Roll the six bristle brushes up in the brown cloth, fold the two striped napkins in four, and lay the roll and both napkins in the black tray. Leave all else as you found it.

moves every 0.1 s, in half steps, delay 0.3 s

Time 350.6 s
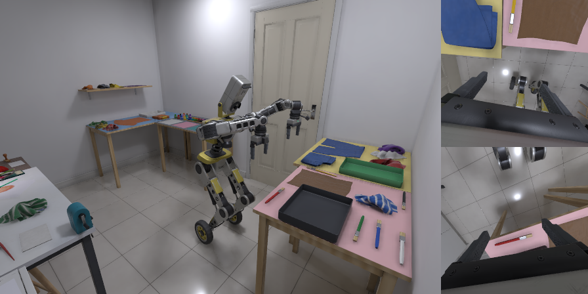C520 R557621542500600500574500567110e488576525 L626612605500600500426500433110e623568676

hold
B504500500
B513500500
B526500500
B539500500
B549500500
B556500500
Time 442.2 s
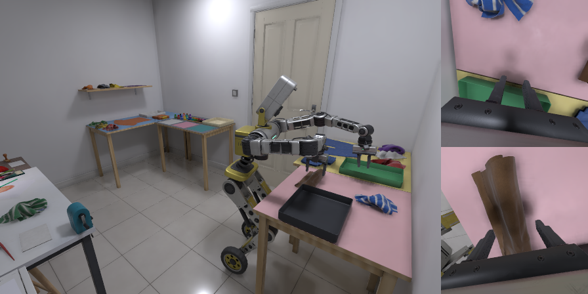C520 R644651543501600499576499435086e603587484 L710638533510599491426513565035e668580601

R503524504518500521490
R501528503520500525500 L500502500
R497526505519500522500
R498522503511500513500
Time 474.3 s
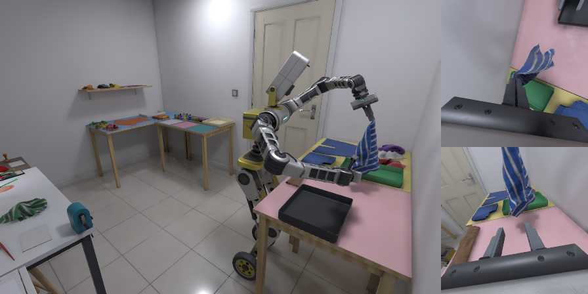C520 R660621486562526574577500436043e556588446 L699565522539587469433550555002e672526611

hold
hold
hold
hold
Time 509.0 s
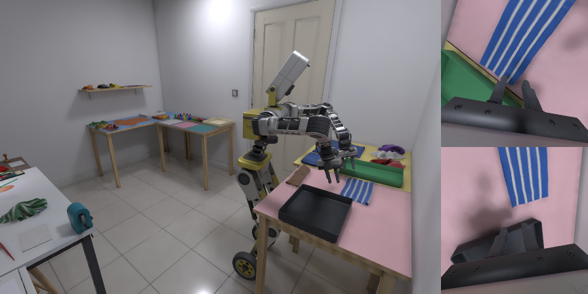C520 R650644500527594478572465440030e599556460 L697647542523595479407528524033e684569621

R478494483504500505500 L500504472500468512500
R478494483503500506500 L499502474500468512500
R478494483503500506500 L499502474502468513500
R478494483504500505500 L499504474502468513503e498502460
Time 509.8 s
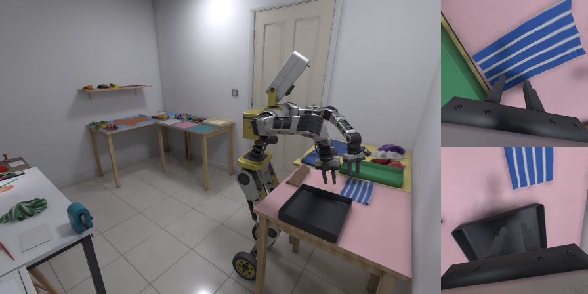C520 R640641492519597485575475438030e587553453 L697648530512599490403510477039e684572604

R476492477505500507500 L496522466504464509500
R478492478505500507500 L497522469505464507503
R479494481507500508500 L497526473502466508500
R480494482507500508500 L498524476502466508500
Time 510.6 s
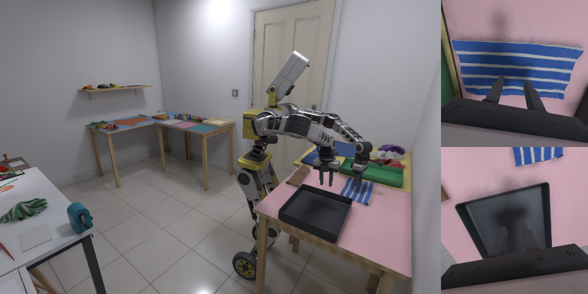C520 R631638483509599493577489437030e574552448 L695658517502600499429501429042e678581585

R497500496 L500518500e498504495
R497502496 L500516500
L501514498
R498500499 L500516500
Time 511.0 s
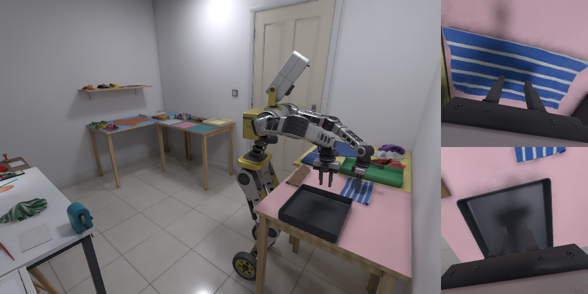C520 R630637482507600495577491437030e572552447 L695662517499600500436500423042e677584582

L500514500
R498500499 L500514500
hold
hold
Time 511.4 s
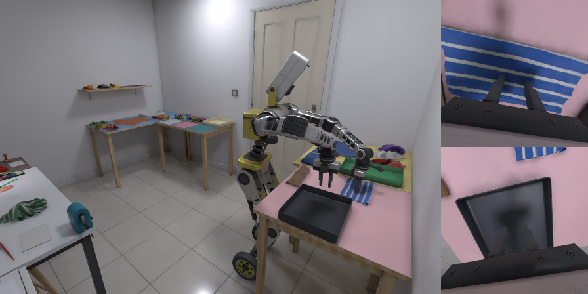C520 R629637482507600495577491437030e572552447 L695665517500600500436500423042e676585582

hold
L500502500500500500494
hold
hold
hold
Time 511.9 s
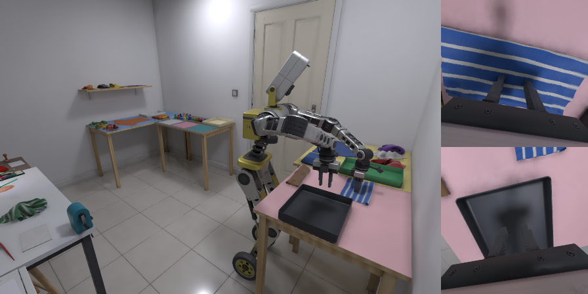C520 R629638481507600495577491437030e571552447 L695666517500600500436500423036e676586581

L500502500500500500496
hold
L500502500500500500494
hold
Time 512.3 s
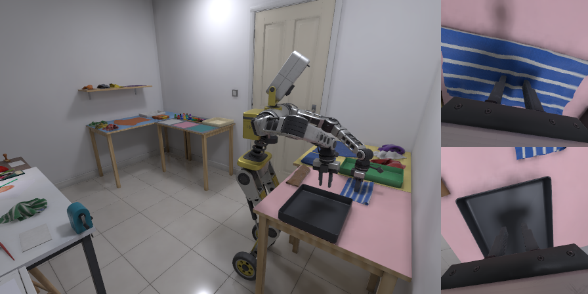C520 R629638481507600495577491437030e571552447 L695666517500600500436500423032e676586581

L500502500500500500496
hold
L500502500500500500495
hold
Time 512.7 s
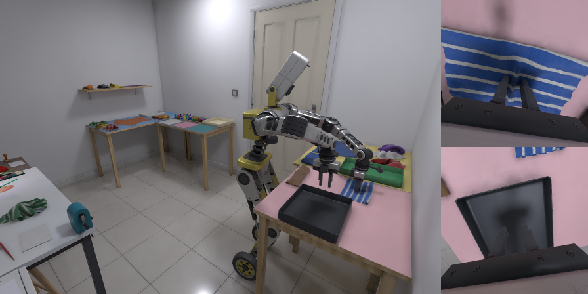C520 R629638482507600495577491437030e571552447 L695666517500600500436500423022e676586581

L500502500500500500495
hold
L499502502500500500496
hold
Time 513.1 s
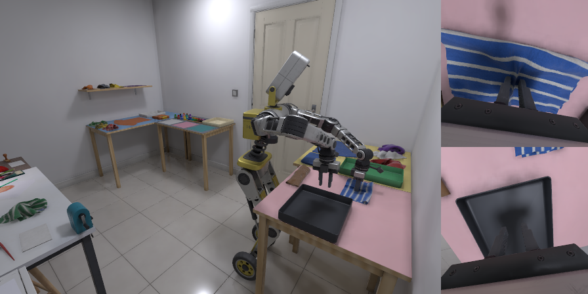C520 R629638482507600495577491437030e571552447 L695666517500600500436500423013e676586581

hold
L500502500502500501497
hold
L500502500500500500505
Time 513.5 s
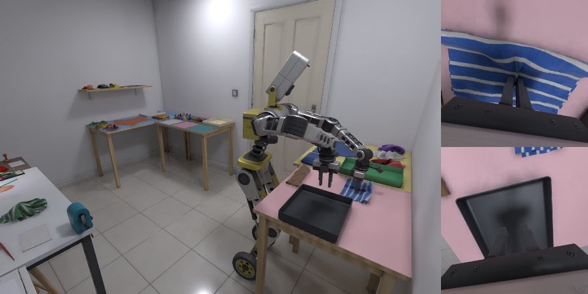C520 R629638481507600495577491437030e571552447 L695666517500600500436500423008e676586582

hold
L500502500500500500495
hold
hold
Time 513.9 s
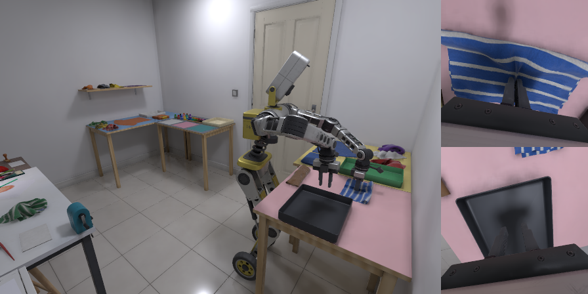C520 R629638482507600495577491437030e571552447 L695666517500600500436500423004e676586581

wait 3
L500502500500500500510
L500502500500500500506
hold
hold
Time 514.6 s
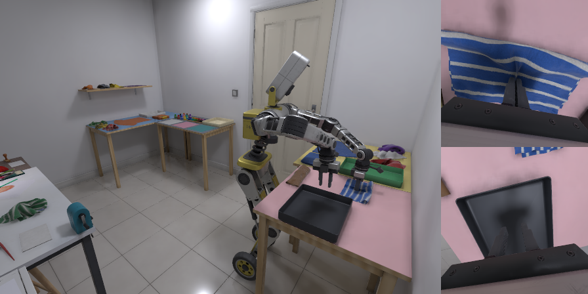C520 R629638481507600495577491437030e571552447 L695666517500600500436500423011e676586581

L500502500500500500505
hold
hold
hold
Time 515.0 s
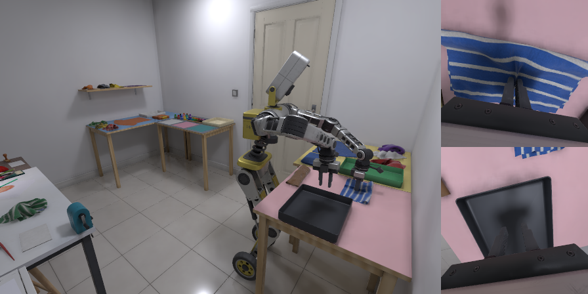C520 R629638481507600495577491437030e571552447 L695666517500600500436500423010e676586581

L500502500500500500506
hold
L500502500500500500505
hold
L500502500500500500506
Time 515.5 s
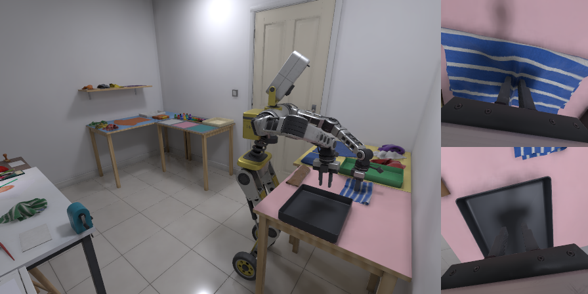C520 R629638482507600495577491437030e571552447 L695666517500600500436500423016e676586581

hold
L500502500500500500505
hold
L500502500500500500506
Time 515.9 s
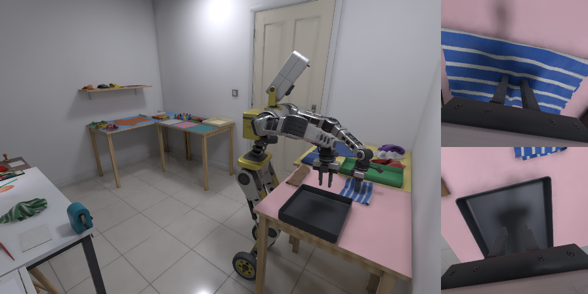C520 R629638482507600495577491437030e571552447 L695666517500600500436500423027e676586581

hold
hold
hold
L502486501
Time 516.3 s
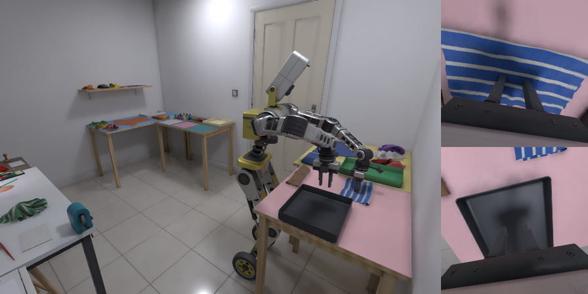C520 R629638482507600495577491437030e571552447 L695666517500600500436500423038e676586581

L502470501
L503466502
L506472506
L510478510499500502500
L514484517499500502503
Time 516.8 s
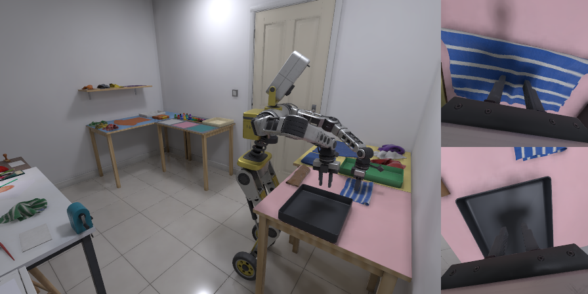C520 R629638481507600495577491437030e571552447 L695662517500600500436500423038e677583583

L521486528499500502500
L529488539
L538490551497500501500e518486545
L546492558
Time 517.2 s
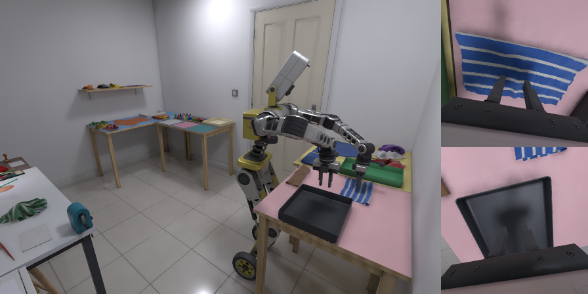C520 R629638481507600495577491437030e571552447 L698657520499600500436499423041e679581587

L551494565499500502500
L551496565
L531498543
hold
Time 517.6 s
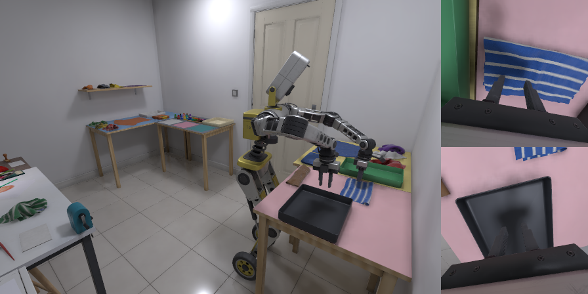C520 R629638481507600495577491437030e571553447 L707655532499600498436498423041e683579598

L500500500
hold
L495502497500498500515
L469502478
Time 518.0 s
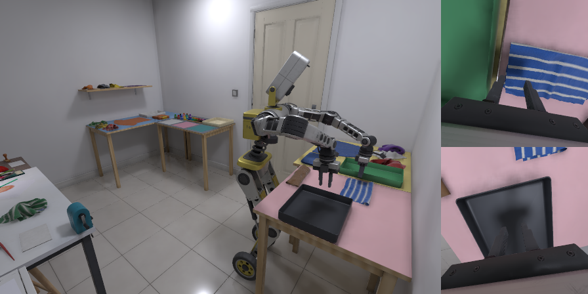C520 R629638481507600495577491437030e571553447 L712655539498600498436497423041e683579602

L441504458501500498514
L432504450e495496468
L435506452501500498514e494496462
L445508460
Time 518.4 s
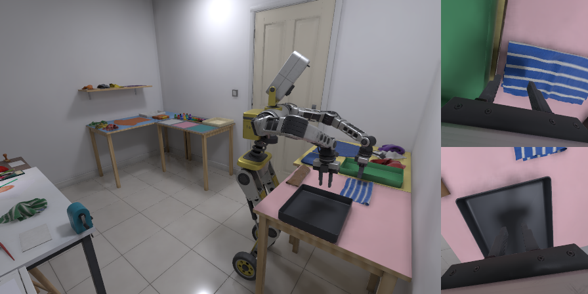C520 R629638482507600495577491437030e571553447 L708655536498600498436497423069e683579600

L452508466502500501514
L465508473
L473510478501500498500
L483512486
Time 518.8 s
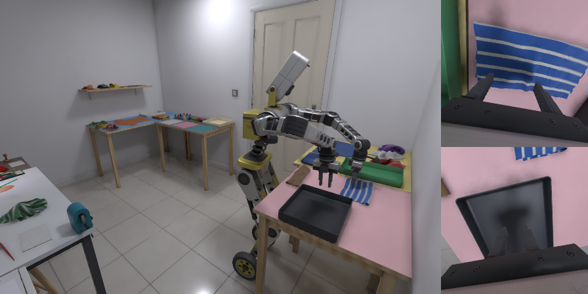C520 R629638481507600495577491437030e571552447 L694657526499600499436499423097e681579593

L489514491
L492514493
L492516493
L494518494
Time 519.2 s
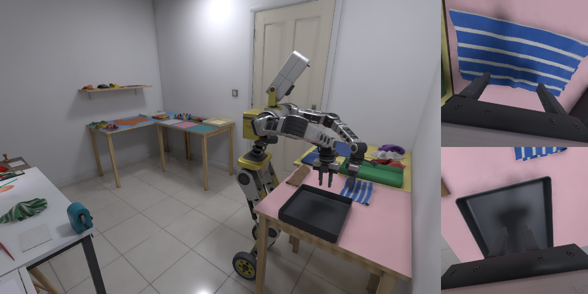C520 R629638481507600495577491437030e571552447 L689659522500600500436500423098e680581589

L495520497
L497522498
L498520499
L500512500
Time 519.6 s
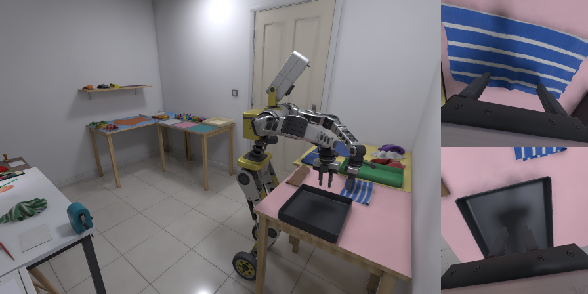C520 R629638481507600495577491437030e571552447 L687663520500600500436500423098e679583588

L500504500
hold
hold
L504502497
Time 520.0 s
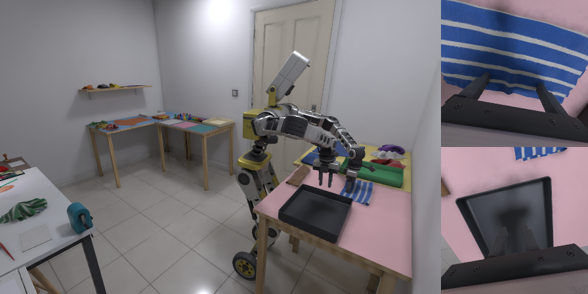C520 R629638482507600495577491437030e571552447 L687666520500600500436500423098e678585587

L507502495500500500503
L507502495
L507502495500500500505
L506502494
L506502494
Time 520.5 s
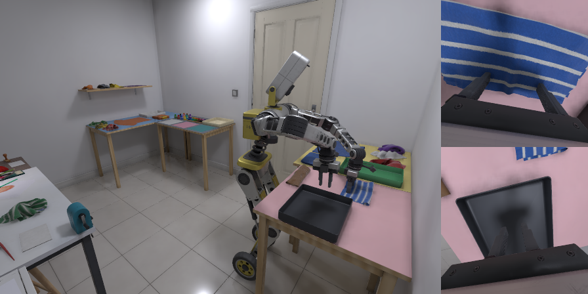C520 R629638481507600495577491437030e571552447 L688666519500600500436500423101e678585586

L506502494
L508502493500500500503
L508502493
L506502494
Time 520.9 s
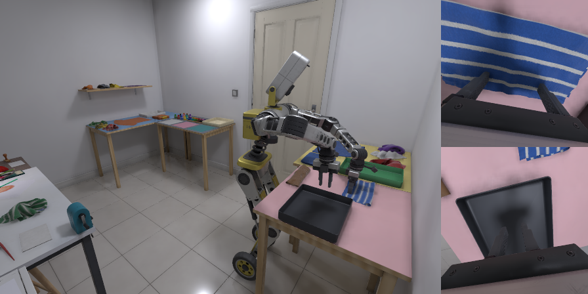C520 R629638482507600495577491437030e571552447 L689666518500600500436500423103e677586585

hold
hold
L501502498
hold
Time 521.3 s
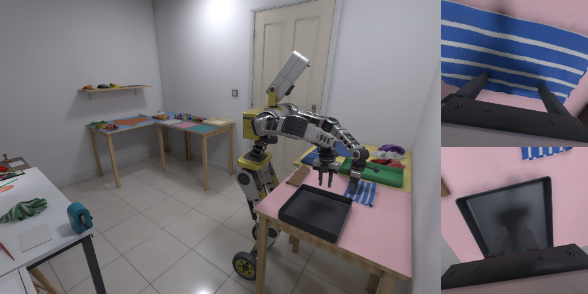C520 R629638482507600495577491437030e571552447 L690666517500600500436500423106e676586583

L501498498
L502484501e505484503
L505468503
L510466503
L512476507500500500484
L522488517499500502500
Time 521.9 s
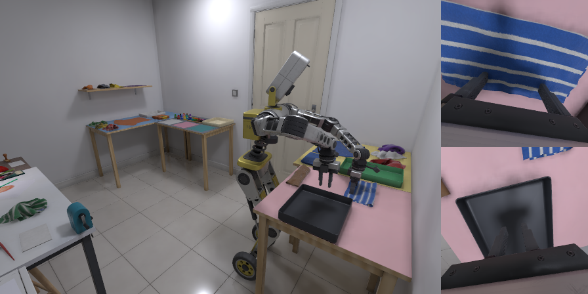C520 R629638481507600495577491437030e571552447 L691663517500600500436500423106e677583584

L537496528499500502481
L556500543
L567502552497500501483
L572502556
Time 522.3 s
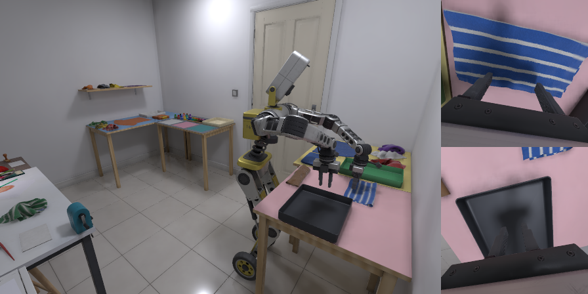C520 R629638481507600495577491437030e571552447 L695659520499600500436499423075e679582588

L568504554499500502484e507498529
Re502496501 L553504544
L539502529
L521506516500500500500
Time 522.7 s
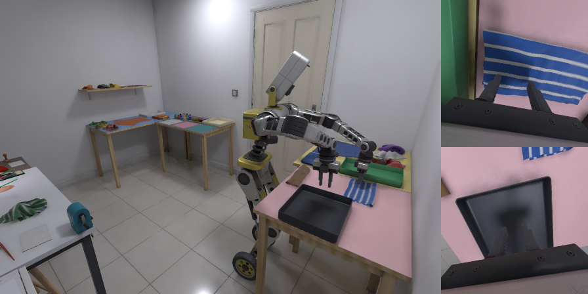C520 R629638482507600495577491437030e571553447 L710659532498600498436498423042e681582595

L508510507
L502514501
L501520498
L500524500
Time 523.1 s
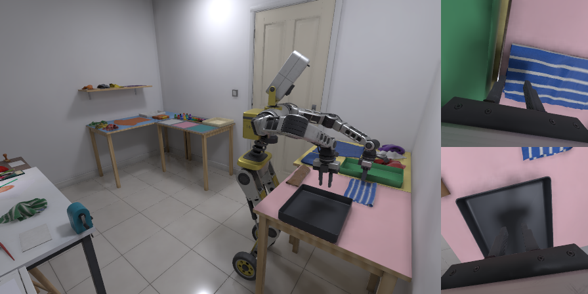C520 R629638481507600495577491437030e572552447 L717661537498600498436497423039e681583596

L502524501
L500514500
hold
hold
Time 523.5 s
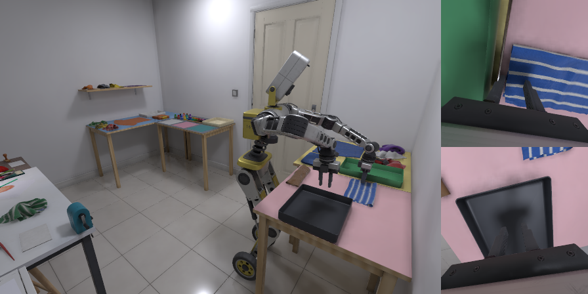C520 R629638481507600495577491437030e572552447 L717665537498600498436497423039e680586594

hold
L499502497
L496502495499500502495
L494500494
L496502495497500501492
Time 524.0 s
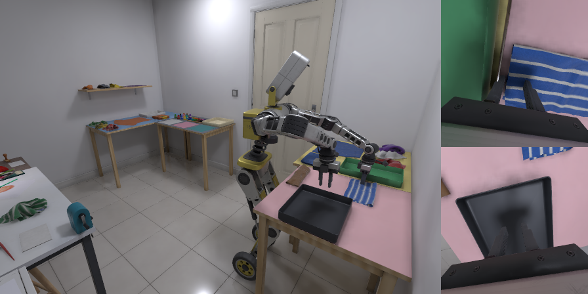C520 R629638481507600495577491437030e572552447 L717666537498600498436497423039e680586594

L496502495
L497500498500500500493
L496502495
L497502496499500502496
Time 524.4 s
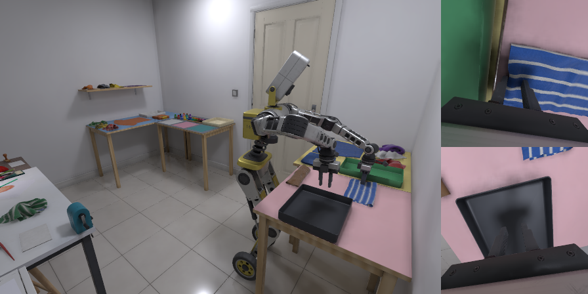C520 R629638481507600495577491437030e572552447 L716666536497600497436496423029e680586594

L497500496
L499502497499500502495
L497502496
L497502498500500500496
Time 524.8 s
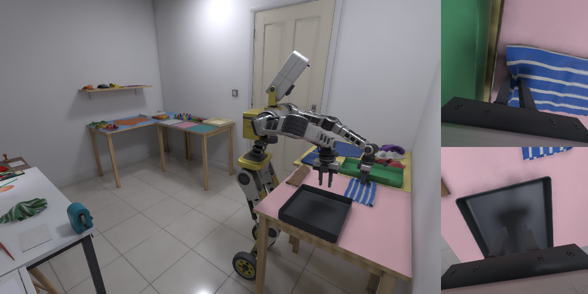C520 R629638481507600495577491437030e572552447 L715666535497600497436495423018e680586594

L497502498
L499502497497500501497
L499502497
L498502499
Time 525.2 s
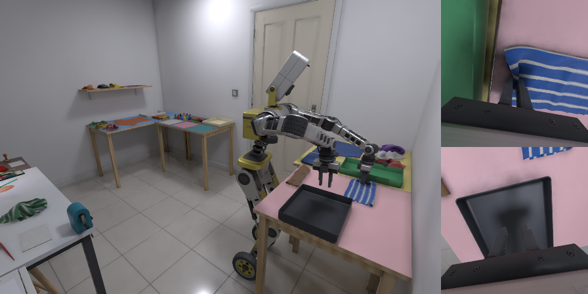C520 R629638481507600495577491437030e572552447 L715666535496600496436495423009e680586594

hold
L499502497
L499502497499500502500
hold
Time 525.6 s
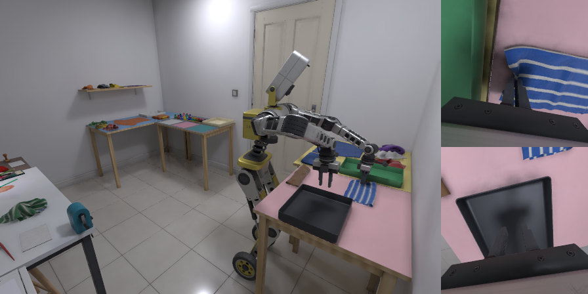C520 R629638481507600495577491437030e572552447 L715666534496600495436493423004e680587594

hold
L498490499
L498480499499500502500
L499474497497500501500
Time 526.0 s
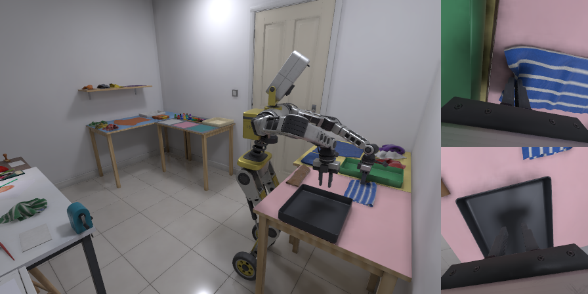C520 R629638482507600495577491437030e572552447 L714666534495600495436493423004e680587594

L496476495496500503500
L496476495
L497476494499500502500
L497476494
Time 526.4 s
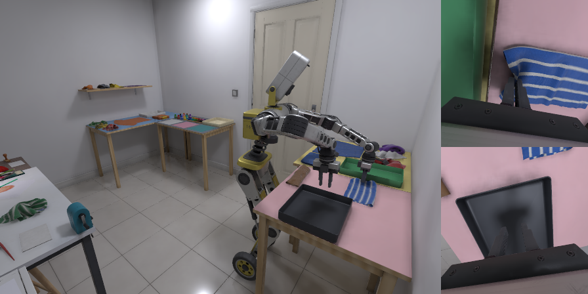C520 R629638481507600495577491437030e572552447 L714661533494600493436491424004e681585596

L492476493
L493476492
L494476490
L491478488501500498500e503480495
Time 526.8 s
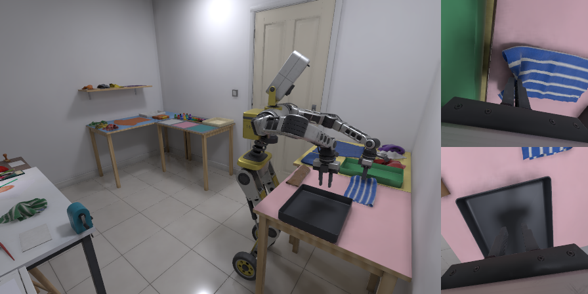C520 R629638481507600495577491437030e572552447 L713656532493599493436490424004e682582597

L489478487
L487478486
L487478486502500501500
L486480483504500497500
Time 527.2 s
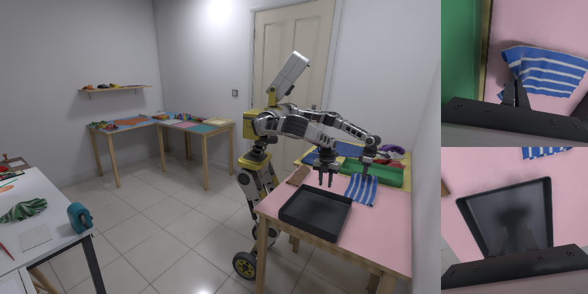C520 R629638481507600495577491437030e572552447 L711651530494600493436491424004e682578596

L484480480505500496500
L481480478505500496500
L480482475506500494500
L478484474507500495500
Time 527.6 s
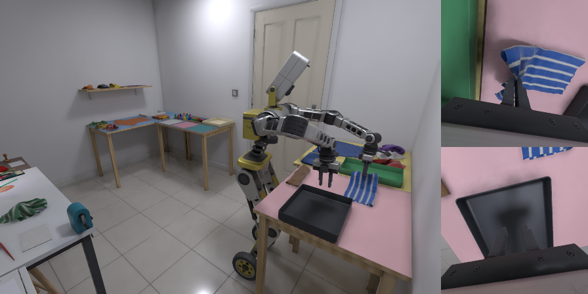C520 R629638481507600495577491437030e572552447 L708646526496600495436493423004e682576593

L477484471506500497500
L485488482
L496496495501500498500
hold
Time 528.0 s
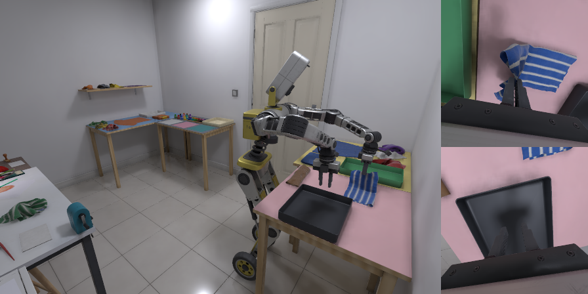C520 R629638481507600495577491437030e572552447 L703642520499600500436499423004e680574587

hold
hold
hold
hold
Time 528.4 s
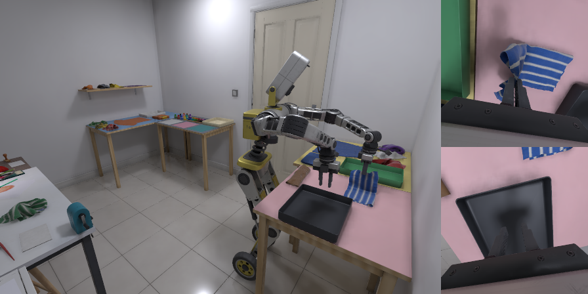C520 R629638481507600495577491437030e572552447 L702642519500600500436500423004e680573586

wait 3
L492500491508500493500
L485500482517500486500
L482498479519500483500
L484498480519500483500
